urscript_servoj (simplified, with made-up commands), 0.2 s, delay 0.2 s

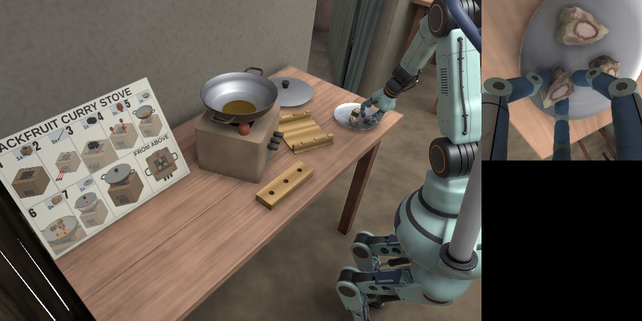R joints 57 18 127 60 25 -49, 261 -344 27, 32 -10 -94, 45 -86 24, 28, tips 0 -22 146, 19 11 146, -18 11 146. Torso joints 191. Base. Camera 117 963 899, 37 -64 -68, -87 -50 0
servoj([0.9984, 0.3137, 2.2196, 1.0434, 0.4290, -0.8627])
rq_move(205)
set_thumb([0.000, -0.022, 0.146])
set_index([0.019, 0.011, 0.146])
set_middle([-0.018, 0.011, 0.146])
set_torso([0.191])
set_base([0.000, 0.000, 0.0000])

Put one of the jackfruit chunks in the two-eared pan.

servoj([0.9843, 0.2305, 2.2101, 0.8887, 0.4761, -0.6823])
rq_move(231)
set_thumb([0.000, -0.017, 0.144])
set_index([0.012, 0.007, 0.143])
set_middle([-0.010, 0.006, 0.142])
